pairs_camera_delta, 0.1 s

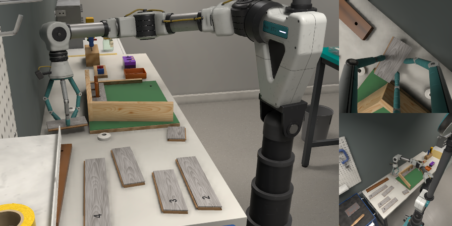R -353 23 1384, 5 96 26, -36 -23 91, 54, tips 0 -40 199, 22 20 198, -23 19 197. Base. Camera 614, 1 -92 -40

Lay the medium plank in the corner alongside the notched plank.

position x=+0 y=-2 z=-1 rotation rx=+0.0 ry=+0.1 rz=-0.1 grip=-15 thumb thumb_x=+0 thumb_y=+15 thumb_z=-2 index index_x=-6 index_y=-10 index_z=-2 middle middle_x=+6 middle_y=-10 middle_z=-2 | base forward=+0 left=+0 turn_left=+0.0
